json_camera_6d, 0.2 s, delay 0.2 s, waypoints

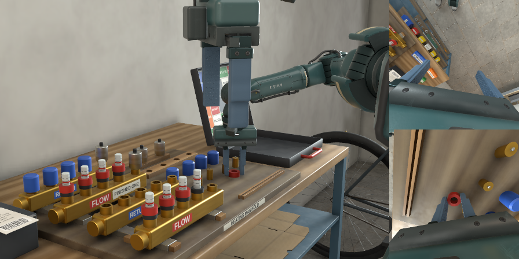R 107 110 1435, 1 97 24, -100 2 -5, 30. L 34 -28 617, 0 97 24, 21 23 -95, 110. Base. Camera 480, 0 -97 -24
{"right": {"position": [0.107, 0.110, 1.435], "rotation": [0.054, 0.234, -0.971, -0.999, 0.018, -0.051], "gripper": 0.030}, "left": {"position": [0.034, -0.028, 0.617], "rotation": [0.979, -0.050, 0.199, 0.205, 0.231, -0.951], "gripper": 0.110}, "base": [0.000, 0.000, 0.000]}

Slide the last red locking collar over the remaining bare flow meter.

{"right": {"position": [0.095, 0.089, 1.392], "rotation": [0.047, 0.238, -0.970, -0.999, 0.017, -0.044], "gripper": 0.027}, "left": {"position": [0.033, -0.028, 0.617], "rotation": [0.979, -0.050, 0.199, 0.205, 0.231, -0.951], "gripper": 0.110}, "base": [0.000, 0.000, 0.000]}
